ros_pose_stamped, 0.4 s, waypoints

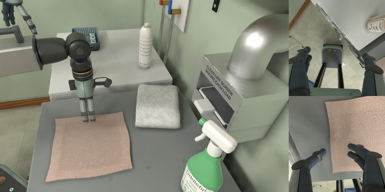R 456 -487 48, -2 -1 -100, -74 -68 2, 55, tips 0 -36 145, 12 36 147, -12 36 147. L 554 -71 218, 0 0 -100, 0 -100 0, 126, tips 0 75 145, 12 -74 147, -12 -74 147. Camera 103 -891 563, 67 36 -65, 51 -86 5
right_pose: {position: {x: 0.4561, y: -0.4871, z: 0.0480}, orientation: {x: 0.915, y: -0.402, z: -0.005, w: 0.009}}
right_gripper: {position: 0.0547}
right_thumb: {thumb_x: 0.0000, thumb_y: -0.0362, thumb_z: 0.1455}
right_index: {index_x: 0.0115, index_y: 0.0356, index_z: 0.1466}
right_middle: {middle_x: -0.0115, middle_y: 0.0356, middle_z: 0.1466}
left_pose: {position: {x: 0.5539, y: -0.0713, z: 0.2176}, orientation: {x: 1.000, y: 0.000, z: -0.001, w: 0.001}}
left_gripper: {position: 0.1261}
left_thumb: {thumb_x: 0.0000, thumb_y: 0.0752, thumb_z: 0.1454}
left_index: {index_x: 0.0115, index_y: -0.0741, index_z: 0.1465}
left_middle: {middle_x: -0.0115, middle_y: -0.0741, middle_z: 0.1465}

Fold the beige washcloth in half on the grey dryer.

right_pose: {position: {x: 0.4537, y: -0.4849, z: 0.0173}, orientation: {x: 0.914, y: -0.406, z: -0.003, w: 0.006}}
right_gripper: {position: 0.0548}
right_thumb: {thumb_x: 0.0000, thumb_y: -0.0365, thumb_z: 0.1455}
right_index: {index_x: 0.0115, index_y: 0.0355, index_z: 0.1467}
right_middle: {middle_x: -0.0115, middle_y: 0.0355, middle_z: 0.1467}
left_pose: {position: {x: 0.5538, y: -0.0714, z: 0.2176}, orientation: {x: 1.000, y: 0.000, z: 0.000, w: 0.001}}
